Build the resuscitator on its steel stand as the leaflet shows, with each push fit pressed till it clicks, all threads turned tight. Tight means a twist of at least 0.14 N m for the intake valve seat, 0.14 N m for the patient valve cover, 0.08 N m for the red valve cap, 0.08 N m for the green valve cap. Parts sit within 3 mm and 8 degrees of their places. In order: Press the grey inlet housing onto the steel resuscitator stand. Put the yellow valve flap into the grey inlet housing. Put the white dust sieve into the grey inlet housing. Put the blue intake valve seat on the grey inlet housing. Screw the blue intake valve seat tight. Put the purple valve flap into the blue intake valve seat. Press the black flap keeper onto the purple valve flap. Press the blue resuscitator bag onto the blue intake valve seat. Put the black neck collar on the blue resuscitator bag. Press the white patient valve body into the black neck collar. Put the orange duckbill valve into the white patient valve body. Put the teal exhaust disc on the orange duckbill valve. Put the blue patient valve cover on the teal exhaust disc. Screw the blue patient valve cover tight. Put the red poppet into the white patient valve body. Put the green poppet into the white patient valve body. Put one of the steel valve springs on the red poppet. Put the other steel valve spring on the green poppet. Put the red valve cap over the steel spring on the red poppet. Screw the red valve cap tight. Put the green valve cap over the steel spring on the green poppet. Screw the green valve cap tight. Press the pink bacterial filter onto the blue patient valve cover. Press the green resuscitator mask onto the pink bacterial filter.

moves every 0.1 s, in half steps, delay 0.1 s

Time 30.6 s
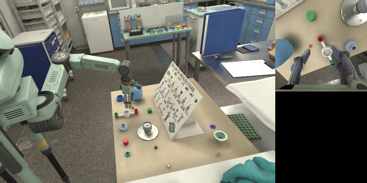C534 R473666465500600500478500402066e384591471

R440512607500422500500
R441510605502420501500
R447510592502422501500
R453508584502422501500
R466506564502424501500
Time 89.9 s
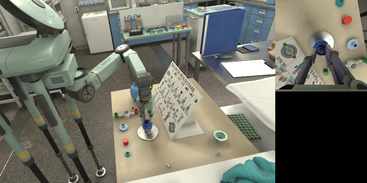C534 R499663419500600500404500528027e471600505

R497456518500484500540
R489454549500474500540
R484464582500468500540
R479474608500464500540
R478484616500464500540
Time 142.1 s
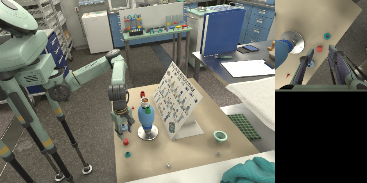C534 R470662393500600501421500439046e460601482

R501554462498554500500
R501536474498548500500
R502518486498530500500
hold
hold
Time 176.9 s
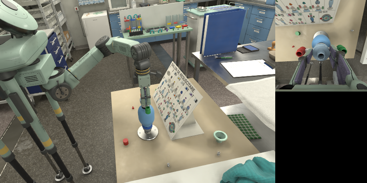C534 R498628419500600500510500400050e447581492

R500500500500600500500
R500500500500610500500
R500500500500612500500
R500500500500610500500
R500500500500610500500e506514499
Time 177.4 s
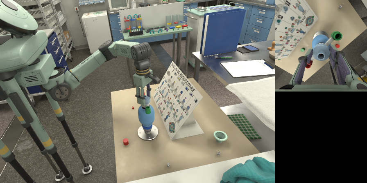C534 R498628419500600500430500429050e451589492

R500500500500612500500e502504500
R500500500500610500500e500500500
R500500500500608500500e498496500
R500500500500610500500
R500500502500610500500e500498500
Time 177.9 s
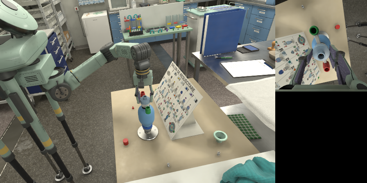C534 R498628419500600500403500525050e452591492

R500500500500598500500e498492500
R500500500500576500500
R502500500500562500500
R502500500500558500500e498496500
R500500500500556500500e491484503
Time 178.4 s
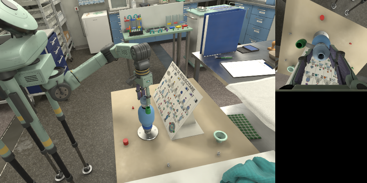C534 R498628419500600500453500589050e452592492

R500500500500558500500
R502500500500558500500
R502500500500558500500e504508499
R502500500500546498500e498496502
R502500500500526498500
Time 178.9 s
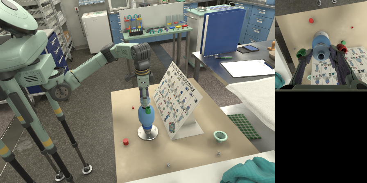C534 R498628419499600500504500600051e452592492

hold
hold
R500500500500504500512
hold
hold
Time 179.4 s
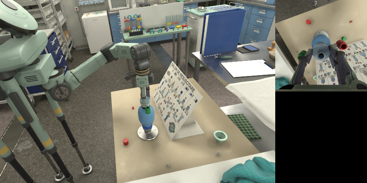C534 R498628419500600500514500599051e452591492

hold
hold
hold
R500478500
R495456503500498500500
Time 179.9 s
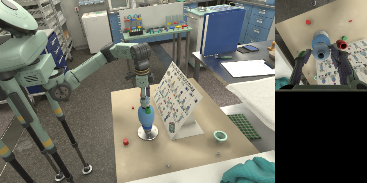C534 R498627419500600500516500599063e452591492

R477454516500488500500
R455470535500476500500
R438508554500470500500
R426544562500466502500e439512581
R428566571500464502500e430522585
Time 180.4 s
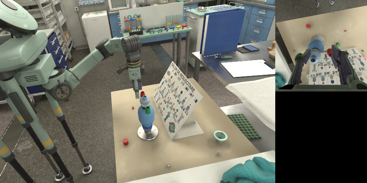C534 R487622428501600500497500600063e445587500

R439572570500466502500
R452580575500466502500
R466586579500464502500
R482586580500464502500
R494586580500466500500
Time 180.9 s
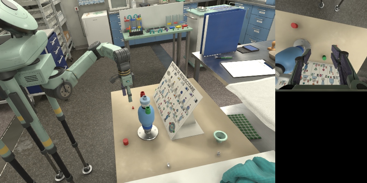C534 R474644448500600500464500593063e426597521

R504588582500466500500
R508586579500464500500
R509580573502464500500
R509568563502466500500
R508552548500466500500
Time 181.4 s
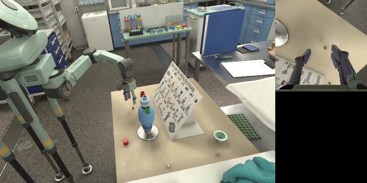C534 R475667469500600500435500576063e410609531

R506534534500468500500
R503516517502480500500
hold
hold
hold
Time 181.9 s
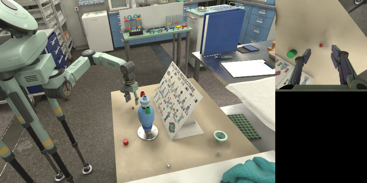C534 R476673476499600500422499563063e407612533

hold
R502512500500500498465
R502524500
R502532502
R502534502
R502528500
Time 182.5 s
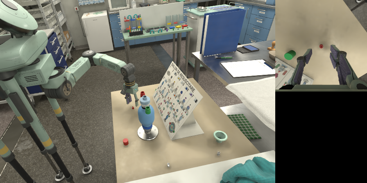C534 R477678476500600500422500563052e406615533

R500518500
R500508500
hold
hold
R500500500500500500472
hold
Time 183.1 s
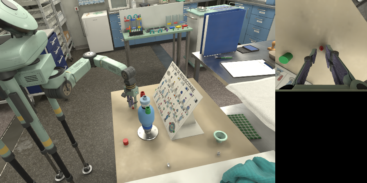C534 R477682476500600500422500563028e407617533

hold
hold
hold
hold
hold
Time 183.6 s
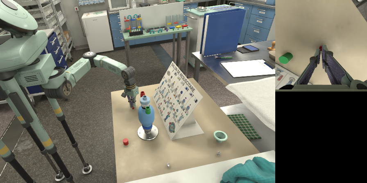C534 R477682476500600500422500563004e407617533

hold
hold
hold
hold
hold
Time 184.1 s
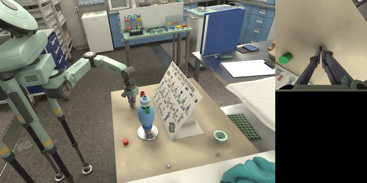C534 R477682476500600500422500563004e407617533

R501476496500496500500
R503450492500492500500
R509426481500488500500
R516410468500486502500
R522400457500484502500
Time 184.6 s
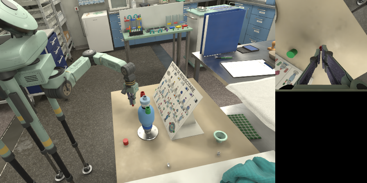C534 R478673474501600500419500558004e408612532

R525396452500484500500
R526394446500486500500
R526396444500486500500
R531400442500486500500
R531402439498486500500
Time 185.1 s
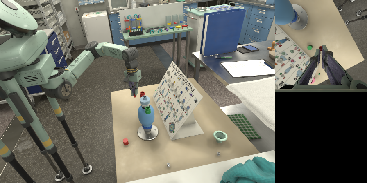C534 R485641459500600501411500545004e423592520

R532404435498486500500
R532412433500486500500
R534426433500486500500
R532444437500486500500
R519486461500488500500
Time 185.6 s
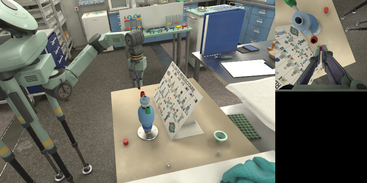C534 R493619442500600500406500534004e434580507

R509518481500490498500
R505520495
hold
hold
hold
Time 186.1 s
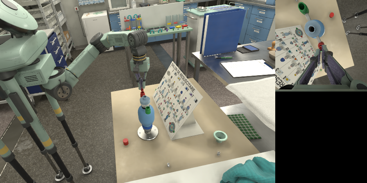C534 R496619437500600500404500527004e438579502

R500504502
R500508502
R500510500
R500510500
R500512500
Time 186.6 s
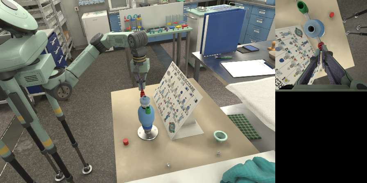C534 R496621437500600500404500527004e438580503

R500514500
hold
hold
R500500500
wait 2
R500506500
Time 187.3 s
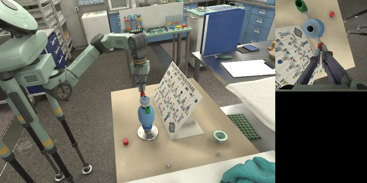C534 R496623437500600500404500527004e438581503

R500510500
R500512500
R500512500
hold
hold
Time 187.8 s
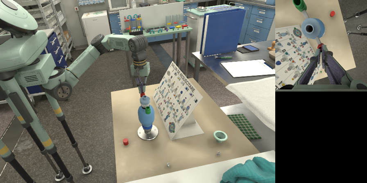C534 R496625437500600500404500527004e438582504

hold
R500500500500500500520
hold
hold
hold
hold
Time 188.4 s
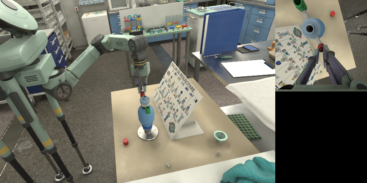C534 R496625437500600500404500527020e438582504

hold
hold
hold
R501480506500490500500
R505466519500478500500
R513480551500464500503
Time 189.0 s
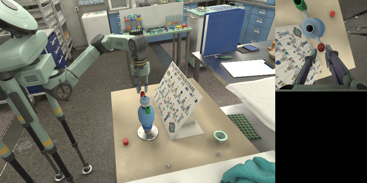C534 R496624437500600500403500524026e438581504

R522510583500454500503
R526532602500450500500
R528542607500450500500
R526546606500450500500
R528548607500450500500
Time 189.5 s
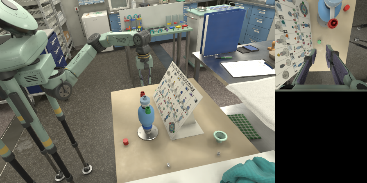C534 R502628462500600500402500478029e428583513

R527550608500448500500
R527550608502448500500
R526548604502450498500
R526550606502450498500
R528554605500450498500
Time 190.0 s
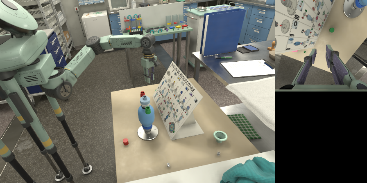C534 R509640488499600500421499439029e425588518

R527556598500452500500
R524568594502450500500
R522578581502450498500
R518582560502452498500
R511580541502450498500
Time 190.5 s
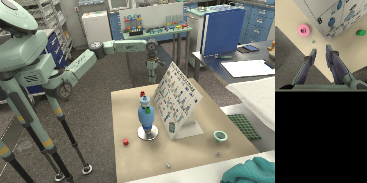C534 R516658515499600499459499409029e426598521

R507566519500450498500
R503548507500454498500
R502522500502472498500
hold
R500500500500500500500
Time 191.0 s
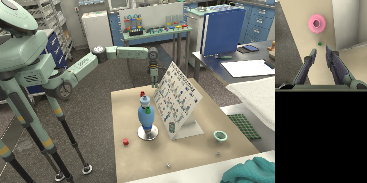C534 R518673521500600500498500400029e428605522

R500500500
hold
hold
hold
R502512502
R503524505
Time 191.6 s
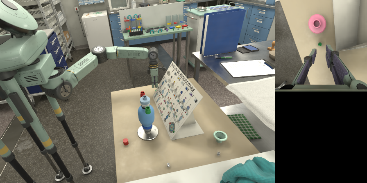C534 R518673521500600500499500400029e428605521

R503532505
R503532505
R502526502
R500518500
R500508500
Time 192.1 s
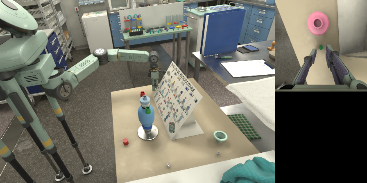C534 R518681522500600500499500400029e429609521

R500502500
hold
hold
R500500500500500500471
hold
hold
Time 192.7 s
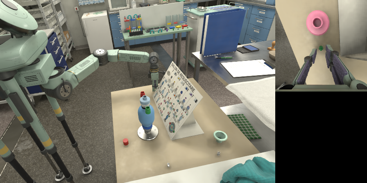C534 R518682522500600500498500400025e429609522

hold
hold
hold
hold
hold
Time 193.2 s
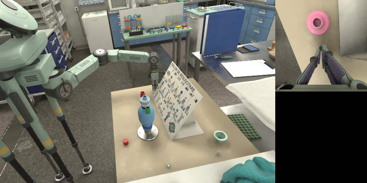C534 R518682522500600500498500400004e429609522

hold
hold
hold
hold
R500476500500510500500
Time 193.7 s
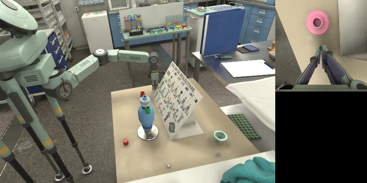C534 R518682522500600500498500400003e429609522

R500448500500522500500
R500418500500530500500
R500402502500534500500
R500386500500536502500
R498380498500536502500
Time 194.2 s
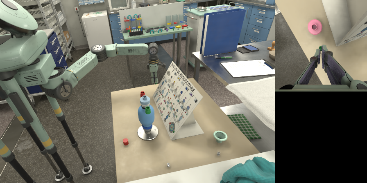C534 R518663522500600500474500403003e428602521

R498378487500536500500
R497380473500536500500
R493396448500534502500
R491412423500536502500
R487438402500536500500
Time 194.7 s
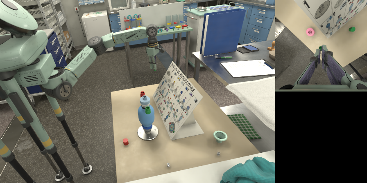C534 R517631514500600500443500418003e428588515

R485458390500534500500
R484472383500534502500e501474482
R483480379498536502500
R483484377498536500500
R483486379498534500500
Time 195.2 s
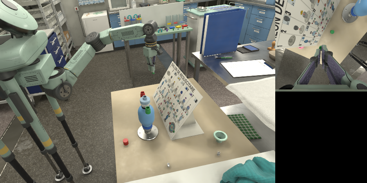C534 R513621482500600501419501442003e429579511

R483486377500536502500e537512476
R483486377500536502500e544514471
R485486381498534502500
R483484379498534500500
R483484379500536500500
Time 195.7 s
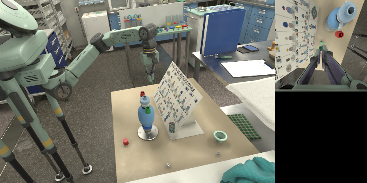C534 R507616445500600500403500475003e440579500

R481484377500536500500
R481486377498536500500
R483492381498536500500
R485500390498536500500
R490512411500534500500
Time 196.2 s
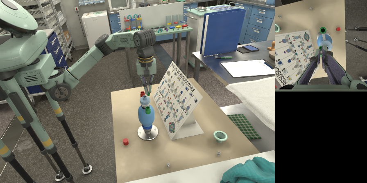C534 R502614412500600501401500510004e451577482

R492524442500530500500
R497532471498522500500
R499524494498512500500
hold
hold
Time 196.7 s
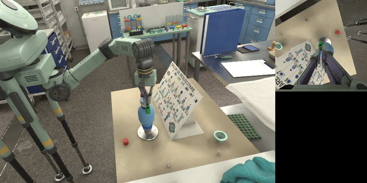C534 R501619404500600500404500527004e454580478

hold
R500502500
R500506498
R500510498
R500510500
R500512500
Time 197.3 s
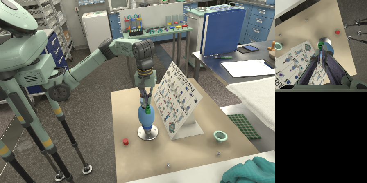C534 R501620404500600500404500527004e455581478

R500510500
R500506500
hold
hold
R500506500
